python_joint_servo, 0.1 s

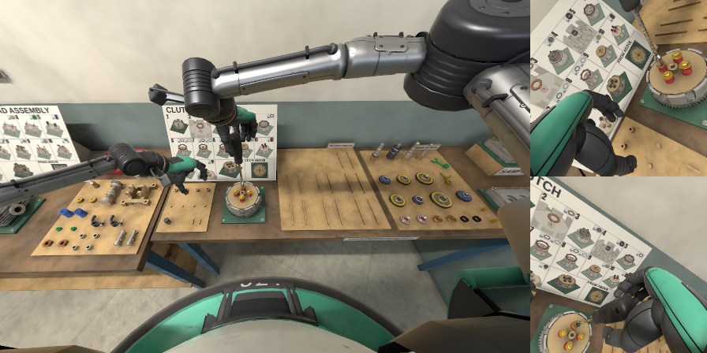R joints 103 10 -102 99 66 -90 106, 450 57 276, -1 -2 -100, 96 -29 0, 46, tips 15 16 124, 21 77 125, 4 77 125, -12 78 122, -27 80 109. L joints 63 70 -85 111 68 -37 10, 446 216 113, -2 0 -100, -80 60 1, 60, tips 15 -9 124, 23 -84 126, 6 -84 125, -10 -41 66, -21 -39 59. Torso joints 412. Base. Head -3 51. Camera 79 -4 596, 62 -3 -78, -5 -100 0
right.servo_j([1.806, 0.176, -1.773, 1.726, 1.151, -1.569, 1.852])
right.gripper.move(0.046)
right.move_thumb(0.015, 0.016, 0.124)
right.move_index(0.021, 0.077, 0.125)
right.move_middle(0.004, 0.077, 0.125)
right.move_ring(-0.012, 0.078, 0.122)
right.move_little(-0.027, 0.080, 0.109)
left.servo_j([1.092, 1.217, -1.488, 1.935, 1.182, -0.652, 0.170])
left.gripper.move(0.060)
left.move_thumb(0.015, -0.009, 0.124)
left.move_index(0.023, -0.084, 0.126)
left.move_middle(0.006, -0.084, 0.125)
left.move_ring(-0.010, -0.041, 0.066)
left.move_little(-0.021, -0.039, 0.059)
torso.move(0.412)
base.move(0.000, 0.000, 0.000)
head.move(-0.051, 0.888)

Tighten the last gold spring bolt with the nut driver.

right.servo_j([1.788, 0.350, -1.760, 1.856, 1.088, -1.284, 1.439])
right.move_thumb(0.015, 0.017, 0.124)
right.move_index(0.022, 0.077, 0.125)
right.move_ring(-0.012, 0.077, 0.122)
right.move_little(-0.027, 0.079, 0.109)
left.servo_j([1.092, 1.217, -1.488, 1.936, 1.181, -0.654, 0.171])
left.move_ring(-0.010, -0.040, 0.066)
head.move(-0.053, 0.886)
